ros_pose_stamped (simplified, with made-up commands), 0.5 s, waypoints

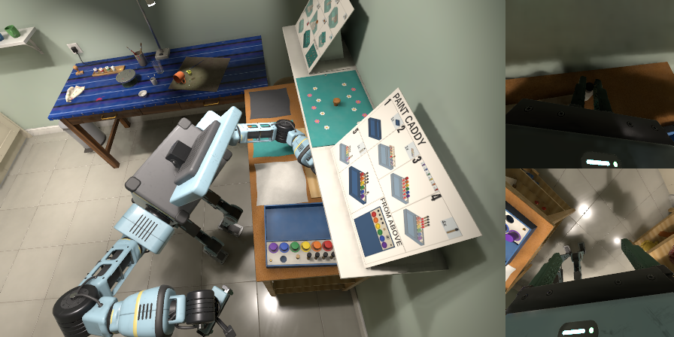R 469 -334 233, 0 0 -100, 0 -100 0, 110. L 715 347 93, 73 18 -65, 22 -97 -2, 15. Base. Camera 672 -261 1127, -35 41 -84, 87 48 -12
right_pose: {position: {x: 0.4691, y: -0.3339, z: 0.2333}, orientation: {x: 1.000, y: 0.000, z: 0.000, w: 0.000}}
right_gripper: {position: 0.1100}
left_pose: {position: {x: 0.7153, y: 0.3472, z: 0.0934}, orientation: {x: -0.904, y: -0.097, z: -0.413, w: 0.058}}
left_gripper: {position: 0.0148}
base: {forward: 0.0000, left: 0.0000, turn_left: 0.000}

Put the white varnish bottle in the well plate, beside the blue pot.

left_pose: {position: {x: 0.7154, y: 0.3472, z: 0.1116}, orientation: {x: -0.904, y: -0.097, z: -0.413, w: 0.057}}
left_gripper: {position: 0.0095}
